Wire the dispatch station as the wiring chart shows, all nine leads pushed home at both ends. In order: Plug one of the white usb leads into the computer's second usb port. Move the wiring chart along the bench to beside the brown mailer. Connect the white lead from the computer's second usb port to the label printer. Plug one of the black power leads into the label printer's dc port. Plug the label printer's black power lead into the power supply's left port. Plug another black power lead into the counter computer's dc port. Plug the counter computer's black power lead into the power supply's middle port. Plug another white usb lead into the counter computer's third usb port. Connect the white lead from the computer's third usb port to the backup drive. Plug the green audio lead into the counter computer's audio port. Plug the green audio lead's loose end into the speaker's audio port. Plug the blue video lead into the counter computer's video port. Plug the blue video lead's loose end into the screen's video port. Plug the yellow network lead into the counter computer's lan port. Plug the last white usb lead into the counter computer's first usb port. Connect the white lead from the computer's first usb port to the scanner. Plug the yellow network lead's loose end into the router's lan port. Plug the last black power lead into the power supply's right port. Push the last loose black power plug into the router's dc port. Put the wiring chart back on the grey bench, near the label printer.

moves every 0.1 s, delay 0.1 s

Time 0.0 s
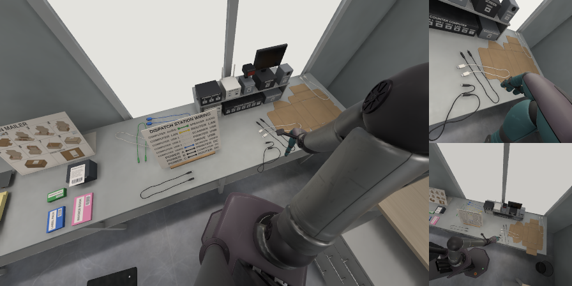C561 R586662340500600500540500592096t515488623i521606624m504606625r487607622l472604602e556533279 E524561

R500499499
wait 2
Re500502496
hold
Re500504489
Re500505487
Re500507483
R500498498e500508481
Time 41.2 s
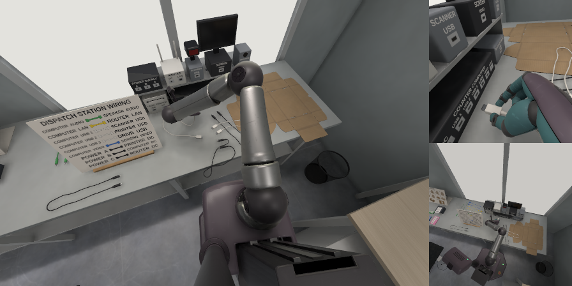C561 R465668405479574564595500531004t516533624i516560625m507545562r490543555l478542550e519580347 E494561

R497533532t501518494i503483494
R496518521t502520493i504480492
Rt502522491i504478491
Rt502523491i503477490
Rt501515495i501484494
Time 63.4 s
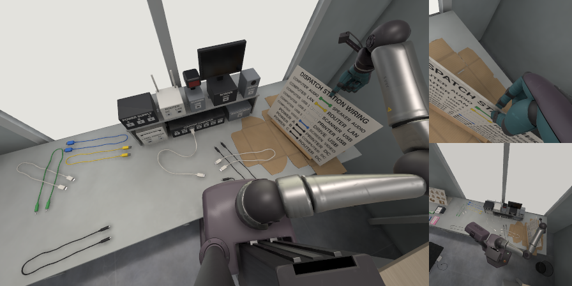C561 R620614372473595482578532554000t517538623i517550624m507545563r490543556l478542551e611581280 E494561

Rt504523490
hold
hold
hold
R499498499500500500500
hold
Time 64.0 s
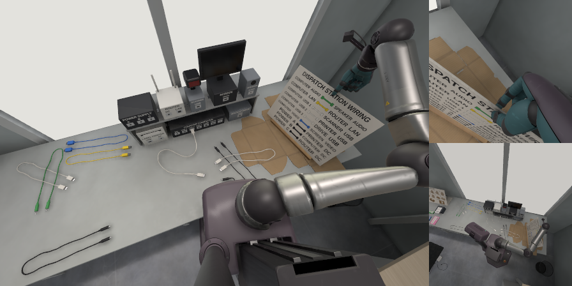C561 R622614373471594480577535553000t517538623i517550624m507545563r490543556l478542551e611581282 E494561

hold
hold
R499498499
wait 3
R499498499
hold
hold
Rt503524490
hold
R499499499t501514495i502487494
Rt500501500i500499500
Rt501498500i500502500
Rt501496500i500504500
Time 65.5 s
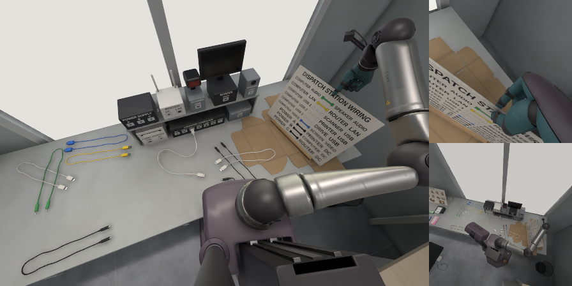C561 R622614373471594480577535553000t516536624i517552625m507545563r490543556l478542551e611581281 E494561

Rt500491500i499511500m500500502r500499502l500499501
Rt499485501i498521500m500499505r500498504l500498504
Rt499489501i499521499m500497506r500497505l501497504
Ri499516498m499499506r500499506l501499505
Rt499498500i500503500m499500506
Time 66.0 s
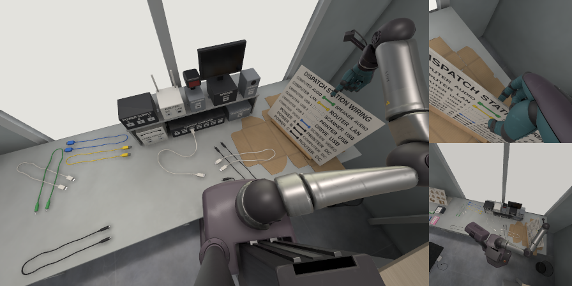C561 R622614373471594480577535553022t516522624i515576624m507542569r490540561l478539555e611581282 E494561

Ri500496501r500500504l500500503
R499494501m500501503
R500482504r500500502l500500502
R497470506500502500500t500502500i500500501m500500501
R489463503502507500500t501508499i501494500m500500499l501500500
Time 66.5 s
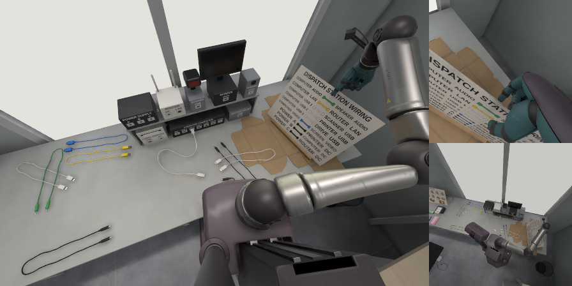C561 R622611374471594480577535553022t515522624i515573625m506544574r490541565l478539559e610580283 E494561

R475469495505515500500t500502500i500498500m500500501l501500501
R457487483507523499500t501510498i501489498m500500499r500500499l501500499
R442506473509529499500t499497500i499500500m500500501r500499501l500500501
R433520467510532499500e502494459
R428527465510533499500t499495501i499503501e500494463
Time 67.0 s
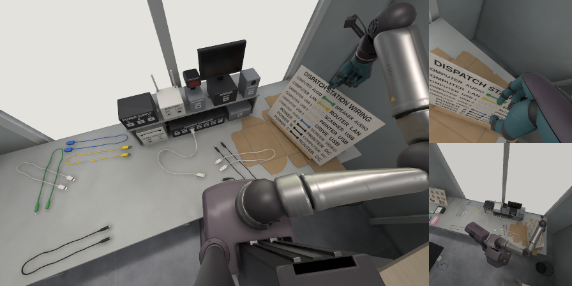C561 R607606370469595497589530533015t515526624i515569625m506543574r490540566l479539559e609574275 E494561

R427530464510533498500e497491472
R426531464509533497500t500502500i500498500
R425531465509532496500t500501500i500499500
R425531465509532496500t500502500i500497500
R425531465509532495500t500501500i500499500
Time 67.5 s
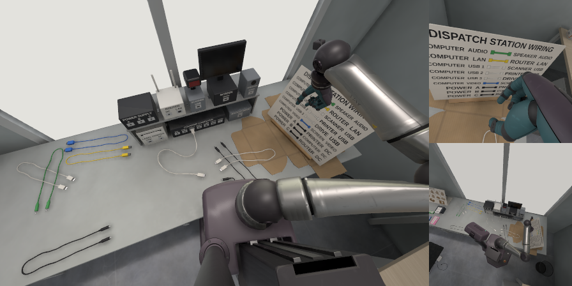C561 R577619357478595524597524492015t515526624i515568626m506543574r490540566l479539560e606568268 E494561

R425532465508532494500t500502500i500497499
R425532466507532494500t500501500i499500500
R424532466507532493500t500501500i500497500
R425531466506532493500t500505499i500494499m500500498r500501498l500500498e445460569
R427530467506531492500t500500501i500500499m500500501r500501500l501500500e429457570
